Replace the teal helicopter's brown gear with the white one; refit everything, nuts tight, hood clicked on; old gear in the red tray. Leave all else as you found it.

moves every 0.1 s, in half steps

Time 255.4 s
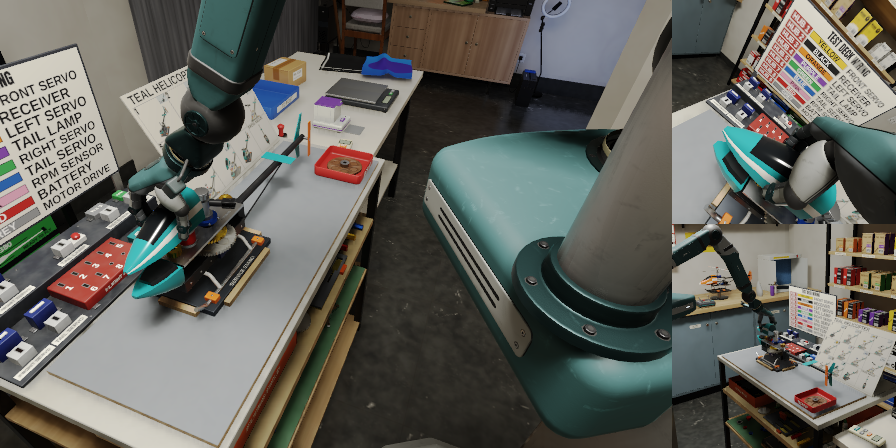C538 R438606374501600498407501536045t515516624i522577625m504577625e507477353

R503548499
R503524499
R503508499t505541486i498473493
hold
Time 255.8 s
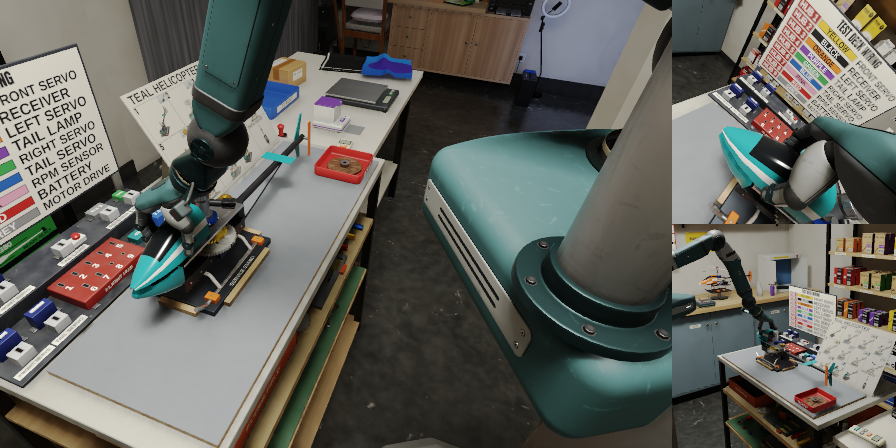C538 R439612374500600499407501536047t515515624i521577625m504578625e505482354

R500500500
hold
R500502500501500503500
R500504500502498504500t502542486
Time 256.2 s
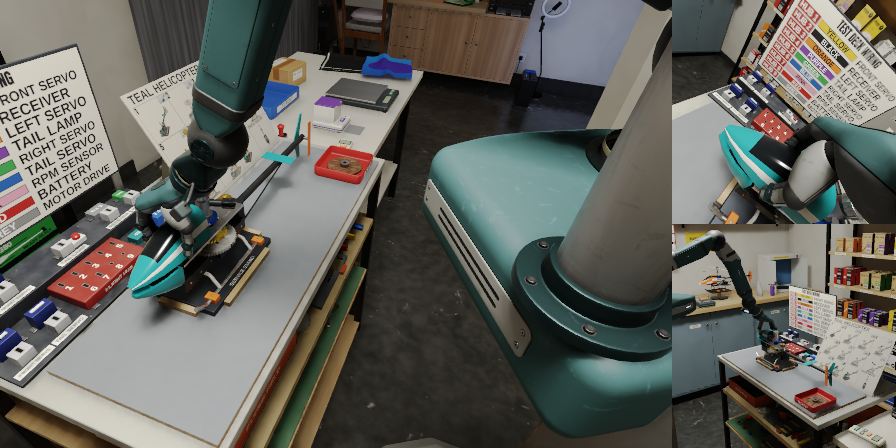C538 R438613374500600499407500536049t517514624i520578625m503578625e505482354

R500508500
R501510498
R501510498
R500512500t501543486m501485495
